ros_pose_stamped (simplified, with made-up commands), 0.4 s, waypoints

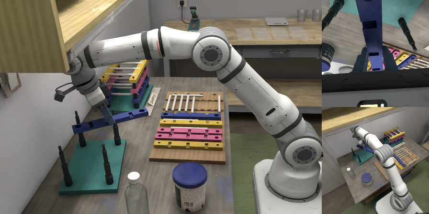R 628 17 188, -29 -18 -94, 50 -86 0, 28. Base. Camera 307 855 706, 16 -86 -49, -99 -15 -6
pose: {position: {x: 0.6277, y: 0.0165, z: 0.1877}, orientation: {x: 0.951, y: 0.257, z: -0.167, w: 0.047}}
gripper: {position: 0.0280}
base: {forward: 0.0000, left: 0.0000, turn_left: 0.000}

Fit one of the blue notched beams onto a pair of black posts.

pose: {position: {x: 0.6719, y: 0.0238, z: 0.1976}, orientation: {x: 0.869, y: 0.462, z: -0.154, w: 0.082}}
gripper: {position: 0.0004}
base: {forward: -0.0002, left: 0.0000, turn_left: 0.000}
